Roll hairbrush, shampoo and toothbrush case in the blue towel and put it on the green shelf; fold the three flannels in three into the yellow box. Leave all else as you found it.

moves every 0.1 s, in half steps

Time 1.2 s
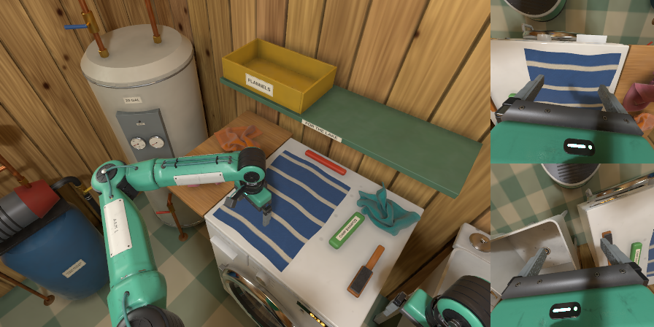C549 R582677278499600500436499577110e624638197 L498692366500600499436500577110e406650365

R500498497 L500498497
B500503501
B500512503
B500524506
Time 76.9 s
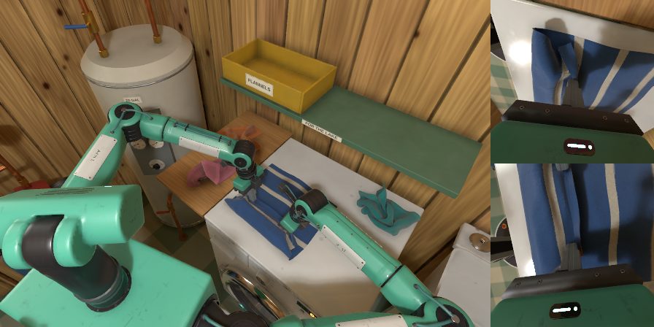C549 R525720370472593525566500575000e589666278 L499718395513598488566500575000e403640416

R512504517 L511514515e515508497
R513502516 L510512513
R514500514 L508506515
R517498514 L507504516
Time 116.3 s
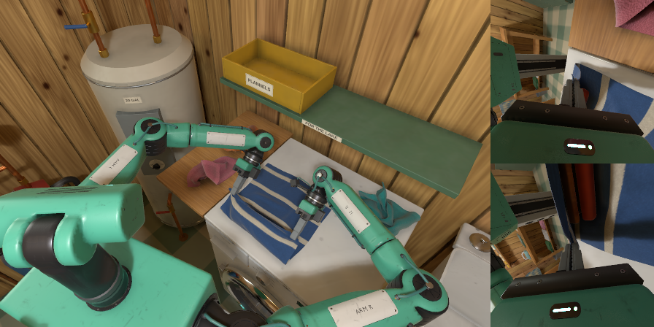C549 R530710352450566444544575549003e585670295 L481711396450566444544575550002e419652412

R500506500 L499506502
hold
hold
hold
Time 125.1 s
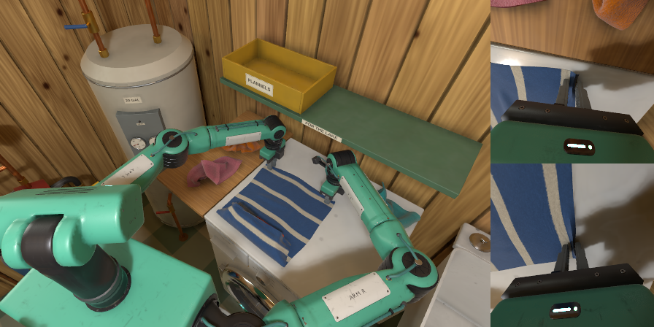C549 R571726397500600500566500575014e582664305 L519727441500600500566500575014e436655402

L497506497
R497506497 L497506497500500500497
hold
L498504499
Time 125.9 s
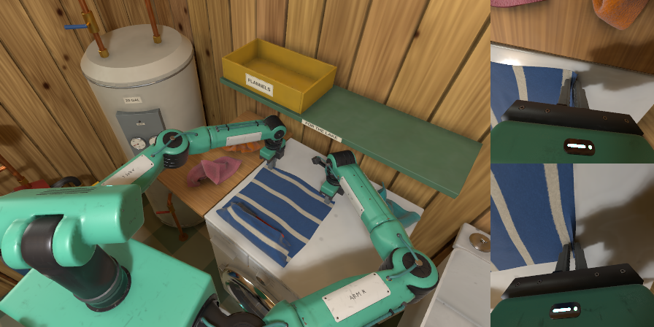C549 R571726397500600501566500575006e583664305 L519727441500600500566500575010e436655401

hold
R498504499498500499504 L497504497
hold
R497506497 L497506497
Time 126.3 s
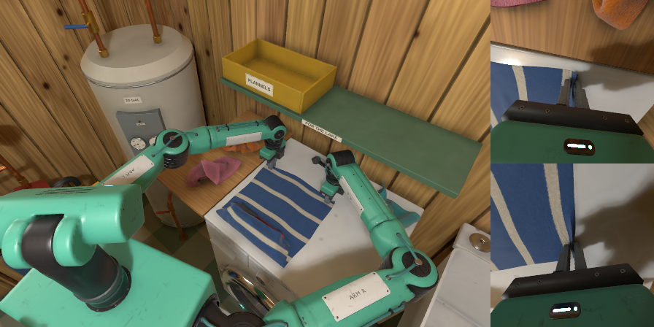C549 R571726397500600500566500575009e582664305 L519727441500600500566500575010e436655401

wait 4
L497504497
hold
L497506497
hold
hold
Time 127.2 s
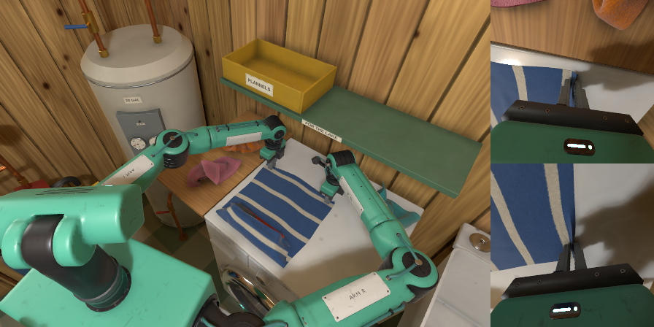C549 R571726397500600500566500575009e583664305 L519727441500600500566500575010e436655401

hold
hold
hold
L497504497
hold
L497506497
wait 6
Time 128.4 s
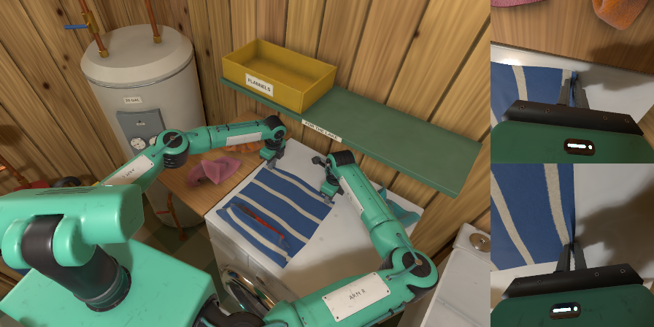C549 R571726397500600500566500575009e583664305 L519727441500600500566500575010e436656401

L497504497
hold
L497506497
hold
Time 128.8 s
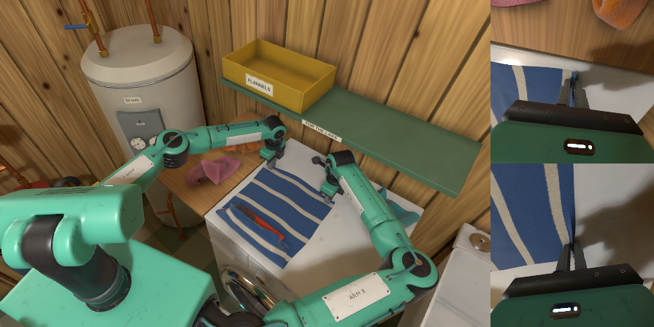C549 R571726397500600500566500575009e583664305 L519727441500600500566500575010e436656401

hold
hold
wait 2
L497504497
hold
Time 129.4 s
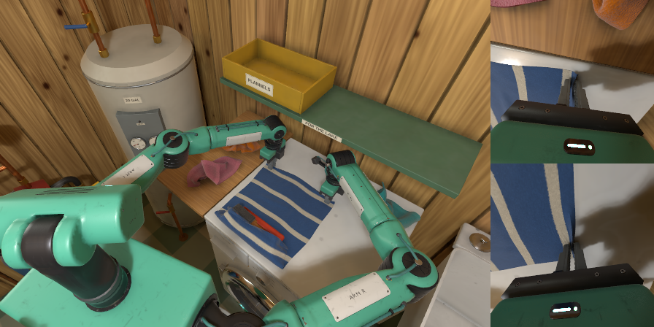C549 R571726397500600500566500575009e583664305 L519727441500600500566500575010e436656401

L497506497
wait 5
L497504497
hold
L497506497
hold
hold
hold
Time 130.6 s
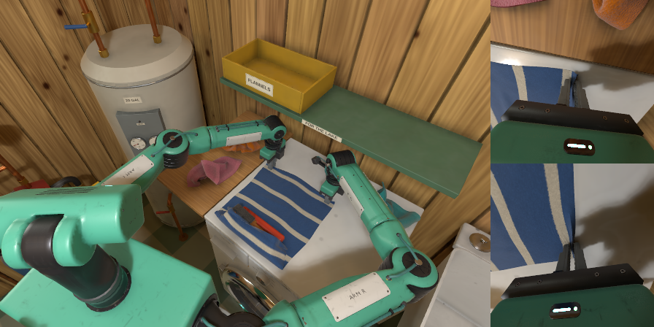C549 R571726397500600500566500575009e583664305 L519727441500600500566500575010e436656401

R498506499500500500497 L497504497498500499497
R497506497 L495506496
R498506496500500500504
hold
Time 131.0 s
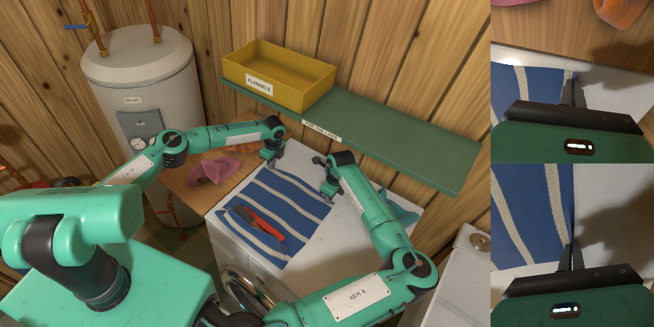C549 R571726397500600501566500575004e583664305 L519727441500600500566500575004e436656402

R497506497498500499495 L496504499500502500495
hold
L497506497500500500500
hold
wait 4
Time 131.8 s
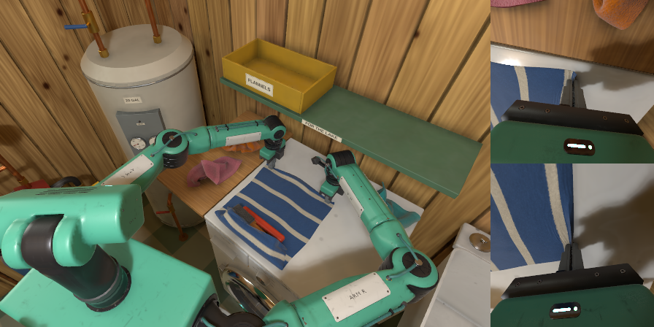C549 R571726397500600500566500575002e583664305 L519727441500600500566500575002e436656402

hold
R498498499
hold
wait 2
R497498500500500500528
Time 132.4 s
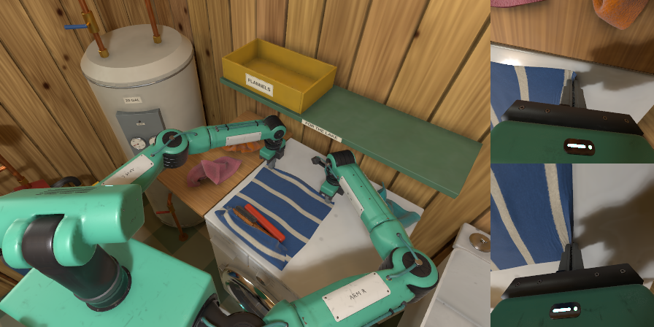C549 R571726396500600500566500575002e583664305 L519727441500600500566500575002e436656402

hold
hold
hold
hold
hold
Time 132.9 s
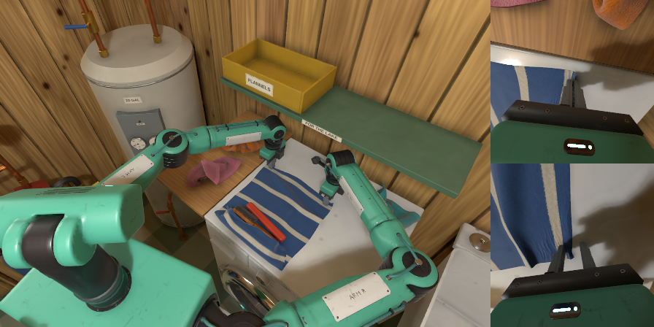C549 R571726397500600500566500575030e583664305 L519727441500600500566500575002e436655402

R498496499501500498500
R498484499507500495500
R498470499515502489504
R491466495520502483500
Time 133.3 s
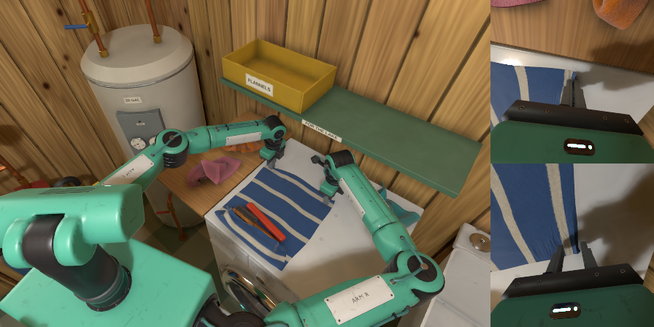C549 R571722396506600507567490574034e584663302 L519727441500600500566500575002e436655402

R475468490521500481517
R452468483513498487500
R431466477505500497515
R415470474497500503500
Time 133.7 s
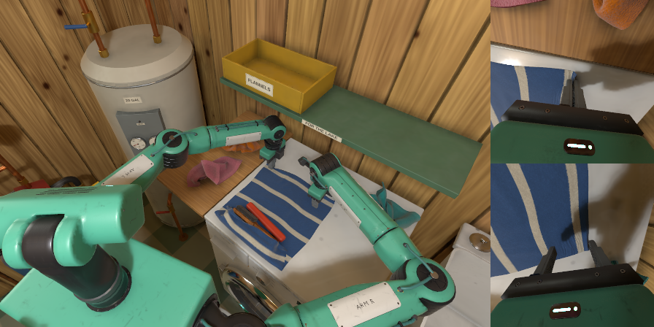C549 R559715392513598516565479573066e586660298 L519727441500600500566500575002e436656402

R409476471493500505515
R405480470492500506500
R406484469491500508507
R406488466490500509500
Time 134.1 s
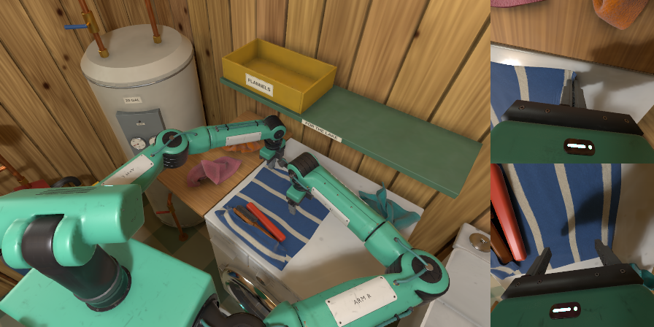C549 R539711385508599510566487574088e584660302 L519727441500600500566500575002e436656402

R404492465490500509507e487494534
R404494465490500509500e486496535
R409494466490500509503
R431496471491500508500
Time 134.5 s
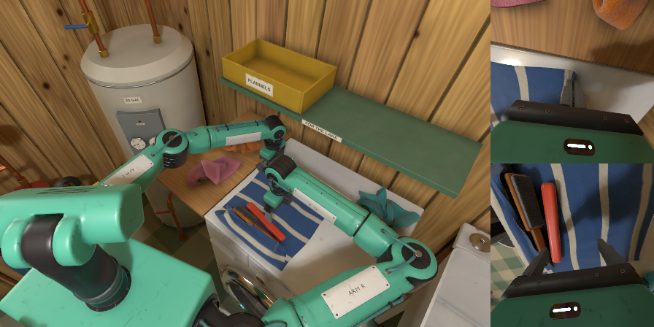C549 R519710378501600502567497575098e581659309 L519727441500600500566500575002e436655402

R454498480493500505500
R475498490
hold
hold
hold
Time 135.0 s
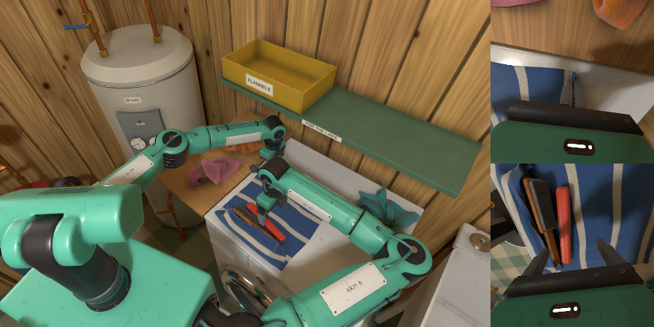C549 R515710376500600500567500575098e580660311 L519727441500600500566500575002e436656402

hold
hold
R499500502
hold
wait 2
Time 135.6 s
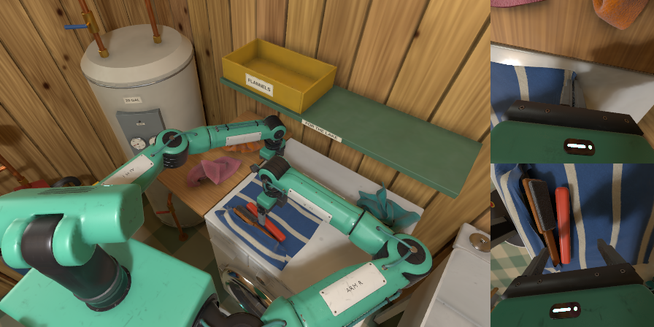C549 R515710376500600500567500575098e580660311 L519727441500600500566500575002e436656402

R493504499500504500482
R486510498500510500460
R481518497500514500462
R481524497500516500471
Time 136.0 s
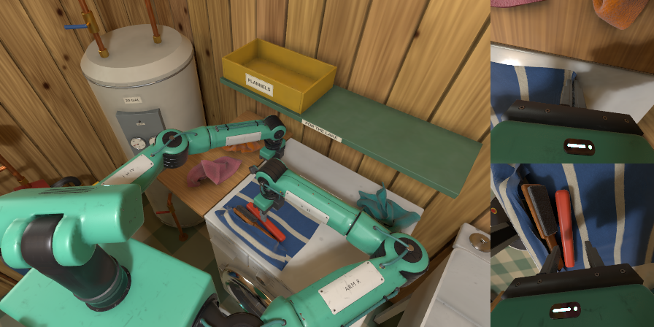C549 R513713376500600500572500569040e579661313 L519727441500600500566500575002e436656402

R484526497500516500500
R487526497500512500500
R491522498500508500500
R494514498500504500500
